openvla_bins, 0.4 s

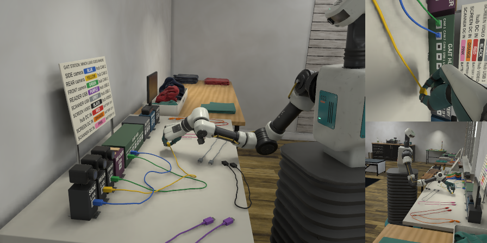R -66 107 1354, -25 53 81, -93 9 -35, 1, tips 15 35 124, 16 58 125, 7 44 69, -10 41 61, -21 40 55. Base. Camera 1325, 2 -96 -28

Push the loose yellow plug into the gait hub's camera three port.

103 117 84 132 38 92 0 129 126 129 128 130 130 128 128 124 128 129 126 127 129 126 128 128 128
